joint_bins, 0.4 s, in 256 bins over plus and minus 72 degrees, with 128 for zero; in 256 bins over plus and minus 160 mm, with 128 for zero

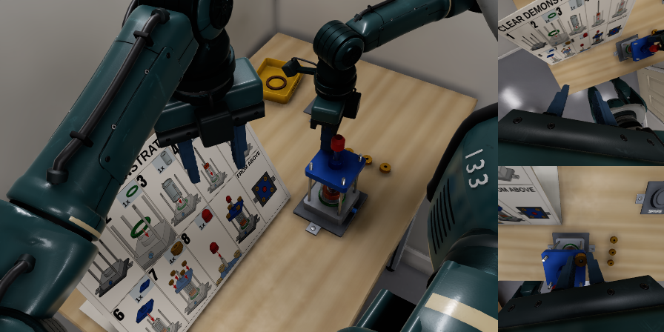R joints 78 45 -88 115 79 -88 52, 398 -156 149, 1 0 -100, 32 -95 0, 21. L joints 112 43 -80 114 114 -105 45, 365 153 389, 1 -1 -100, -50 -87 0, 44. Torso joints 494. Base. Camera 88 381 794, 46 -47 -76, -76 -64 -6

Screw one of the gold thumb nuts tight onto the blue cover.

124 128 133 128 127 125 216 0 128 128 128 128 128 128 128 102 128 128 128 128
